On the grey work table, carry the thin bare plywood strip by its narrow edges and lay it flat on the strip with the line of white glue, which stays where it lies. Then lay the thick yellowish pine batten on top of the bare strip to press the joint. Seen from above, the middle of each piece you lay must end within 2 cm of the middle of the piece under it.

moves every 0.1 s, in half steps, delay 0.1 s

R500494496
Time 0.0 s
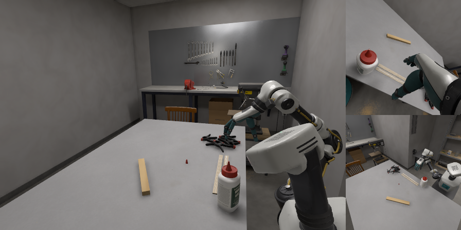C516 R568583441500600500406500534096t515488623i521606624m504606625r487607622l472604602e651587433

Rm500498500
Ri498500500m500481499r500489501l500498501
Ri496500500m500456485r500458494l502476507
Ri495500500m502446462r502437467l506446496
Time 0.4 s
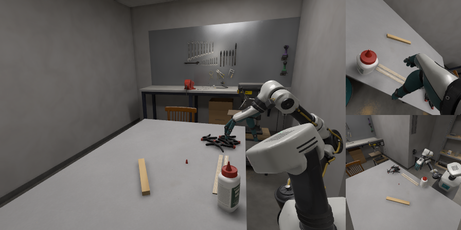C516 R568583441500600500406500534096t515488623i520606624m504593625r487598622l472602604e651587433

Rm502461457r503451448l507440468
Ri498500500m502484470l505463455
Rl501490466
Rm500499494
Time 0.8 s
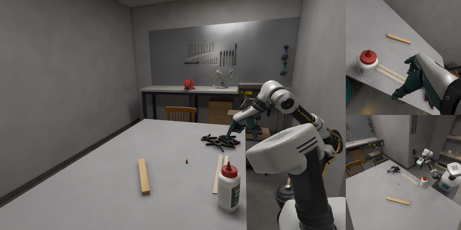C516 R568583441500600500406500534071t515488623i516605624m506544579r490539572l479537569e651587433

Rm500500496r500500498l500502495
R500494496m500500497r500501496l501501497
R502486497r500501496e495502513
R503476495r500500498l500500499e496494516
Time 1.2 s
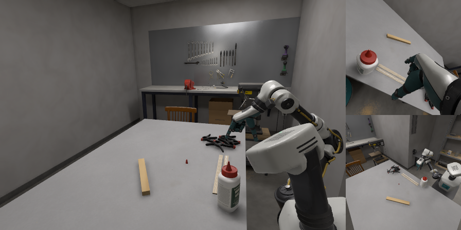C516 R568582441500600500406500534072t515488623i515606624m506544575r490540568l479539560e651587433

R503466495502500501500r500500499e496484520
R503462495502500501500e496476520
R502454497e497468521
R500448496e502454513
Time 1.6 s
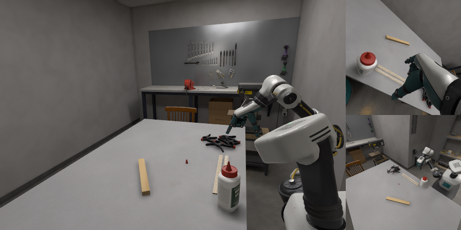C516 R569576441499600500406499534072t515488623i515606624m506544574r490540566l479539560e652582434

R500440496e512436495
R500436496e517426482
R498442495e508442498
R498446495e503454511
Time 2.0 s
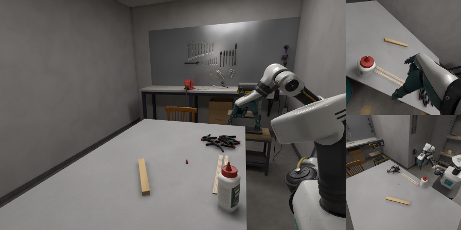C516 R569565441500600500406499534072t515488623i515606624m506544574r490540566l479539560e655568431

R497448496e502454513
R498446499e504452509
R497448496e503454511
R496450495e501456510
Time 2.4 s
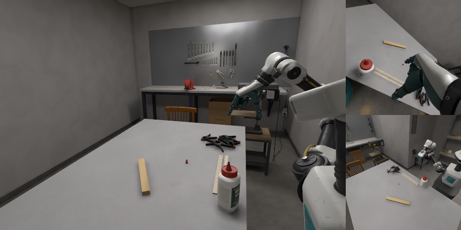C516 R569555441499600500406499534072t515488623i515606624m506544574r490540566l479539560e657556431

R497446496e504450505
R497448496e504450505
R497448496e502456508
R495448497e502454508
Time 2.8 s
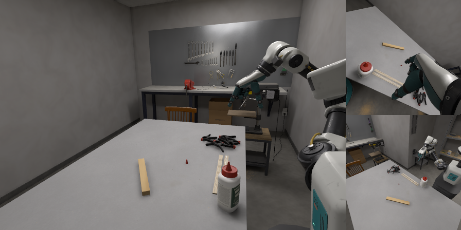C516 R569546441499600500406499533072t515488623i515606624m506544574r490540566l479539560e659544430

R495448497e502452505
R497448498e503448502
R497450496e503454504
R495454497e501460507
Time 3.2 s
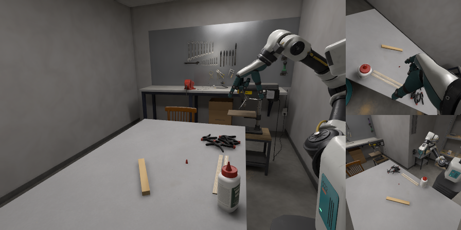C516 R569536441499600500406499534072t515488623i515606624m506544574r490540566l479539560e660532430

R495456497e499462511
R495452497e502456505
R495450497e501452503
R495448497e502450501
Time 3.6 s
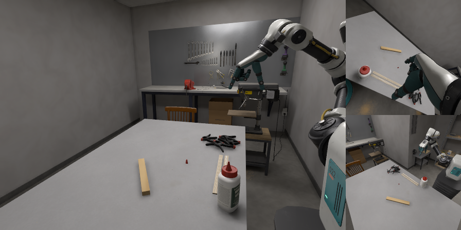C516 R569528441499600500406499533072t515488623i515606624m506544574r490540566l479539560e661522429

R495450497e500454504
R495452497e500460509
R495454497e498464512
R494456499e498462512
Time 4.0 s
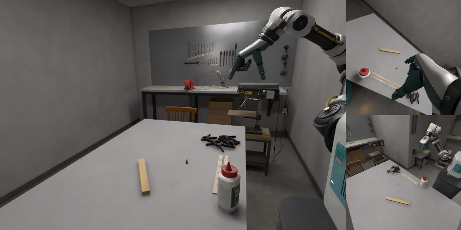C516 R569518441499600500406499534072t515488623i515606624m506544574r490540566l479539560e662510427

R494456499e498464512
R495454497e498460508
R495454497e498462508
R495454497e497464510
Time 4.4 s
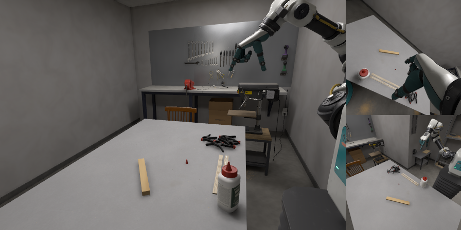C516 R569510441499600500406499534072t515488623i515606624m506544574r490540566l479539560e662501428

R495458497e496470516
R494462499498500499500e493478521
R494468499e489492533
R494476499e489500533
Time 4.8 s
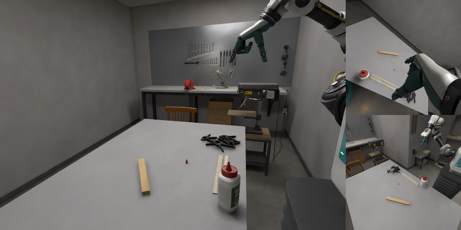C516 R569502441500600500406500534072t515488623i515606624m506544574r490540566l479539560e662493428

R495484497e493502521
Re496504511
R496494495
hold
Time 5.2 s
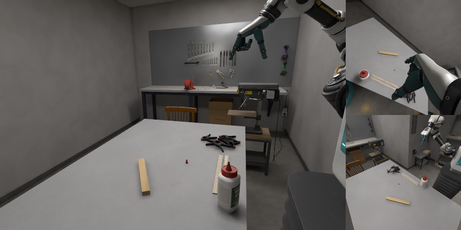C516 R568501441500600499406500534072t515488623i515606624m506544574r490540566l479539560e661492432

hold
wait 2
R494496499
R487498502
R476502510502498501500
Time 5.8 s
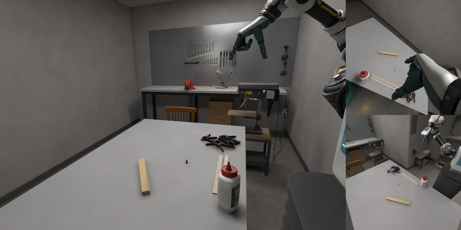C516 R568500441500600500406500534072t515488623i515606624m506544574r490540566l479539560e661491431

R464506519502496501500
R451514526501496503500
R440522533500496504500
R430532539502494505500
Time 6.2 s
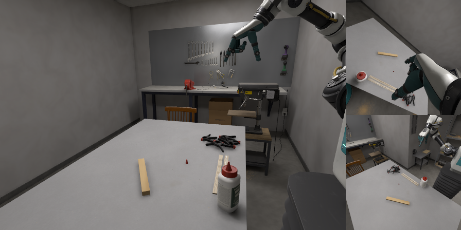C516 R563503445499600500405499532072t515488623i515606624m506544574r490540566l479539560e658491434

R422542546501494507500
R418554548501496507500
R416568552501496507500
R415584554502496508500
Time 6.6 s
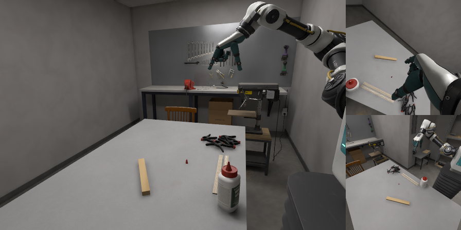C516 R549512454494600500404495528072t515488623i515606624m506544574r490540566l479539560e648497443

R416600556501498507500
R421616555501498507500
R433632554502500505500
R443646549e464620523
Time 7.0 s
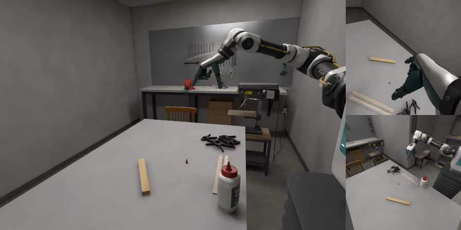C516 R533532466490600499404491526072t515488623i515606624m506544574r490540566l479539560e638510451

R459658546503502504500e472610510
R475662537503504502500
R493676526504504500500
R509666521505504498500
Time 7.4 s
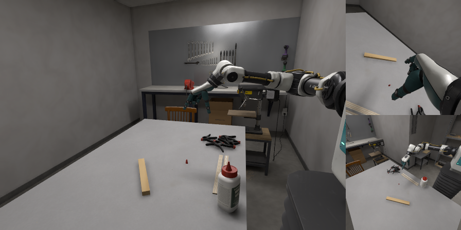C516 R525564475488599499404489527072t515488623i515606624m506544574r490540566l479539560e632533454

R524666514506504497500
R537660504506504494500
R546648496506504494500
R551634490506502494500
